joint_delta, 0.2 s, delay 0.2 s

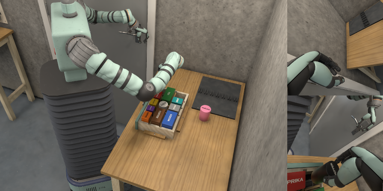R joints 49 34 -50 83 111 -83 -32, 445 -62 153, -1 0 -100, -16 99 0, 23, tips 14 15 105, 12 63 106, 5 38 53. L joints 20 52 -26 130 64 -106 84, 409 238 219, 0 0 -100, -100 0 0, 13, tips 13 -26 105, 18 -52 106, 3 -52 105. Torso joints 376. Base. Camera 24 -1218 1136, 19 71 -68, 97 -25 1

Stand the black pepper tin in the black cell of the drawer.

R475476497460469523452485t501514498i502486497m500500500 L500500500500500500500501t500500500i500501500 B500500500
